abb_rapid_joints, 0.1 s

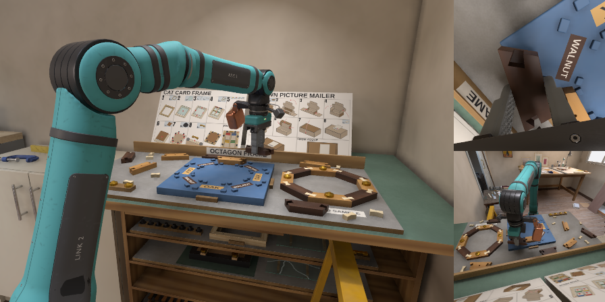R joints 11 11 85 0 82 -95, 765 -140 88, 2 0 -100, -99 12 -2, 35. Base. Camera -138 -460 338, 87 42 -26, 44 -90 1
MoveAbsJ [11.3,11.2,85.5,0.3,81.9,-94.6], vmax, fine, tool0;
g_MoveTo 35.2;
Set_base [0.0,0.0,0.0];

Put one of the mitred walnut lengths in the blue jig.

MoveAbsJ [11.7,8.8,88.7,-0.1,80.5,-84.2], vmax, fine, tool0;
g_MoveTo 0.4;
Set_base [-0.2,0.2,0.0];
